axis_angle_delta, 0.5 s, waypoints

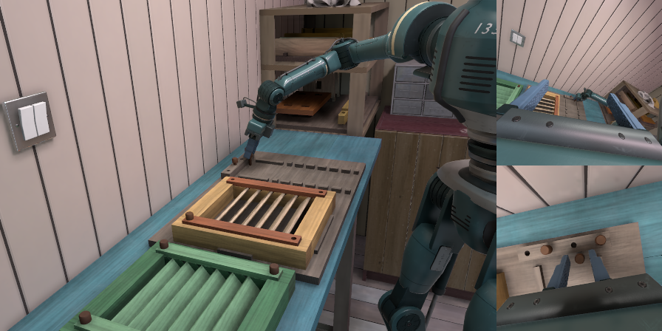R 448 -488 66, 29 -20 -94, -55 -83 0, 36. L 284 101 574, 59 -78 -18, -71 -62 35, 110. Base. Camera 713 720 529, -19 -90 -38, -97 22 -4

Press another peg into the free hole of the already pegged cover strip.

right position: 0.0 0.0 0.0; rotation: 0.25 -0.97 0.00 0.5; gripper: 0.0
base: 0.0 0.0 0.0
